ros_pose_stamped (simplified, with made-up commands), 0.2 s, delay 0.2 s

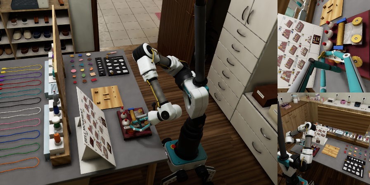R 484 52 97, 68 -40 -62, -53 31 -79, 37, tips 0 53 154, 11 4 198, -10 3 199. Base. Camera 758 982 1228, -23 -71 -67, -96 26 6
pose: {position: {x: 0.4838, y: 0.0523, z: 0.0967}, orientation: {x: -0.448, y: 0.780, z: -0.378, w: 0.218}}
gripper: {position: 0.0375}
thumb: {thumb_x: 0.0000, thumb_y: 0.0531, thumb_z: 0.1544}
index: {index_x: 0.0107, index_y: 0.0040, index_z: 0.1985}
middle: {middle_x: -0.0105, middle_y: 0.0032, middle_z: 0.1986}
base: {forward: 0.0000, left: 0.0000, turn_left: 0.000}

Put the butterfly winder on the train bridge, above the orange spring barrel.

pose: {position: {x: 0.4840, y: 0.0522, z: 0.0908}, orientation: {x: -0.448, y: 0.780, z: -0.379, w: 0.217}}
gripper: {position: 0.0230}
thumb: {thumb_x: 0.0000, thumb_y: 0.0530, thumb_z: 0.1543}
index: {index_x: 0.0021, index_y: 0.0020, index_z: 0.1957}
middle: {middle_x: -0.0021, middle_y: 0.0019, middle_z: 0.1962}
base: {forward: -0.0001, left: -0.0002, turn_left: 0.000}
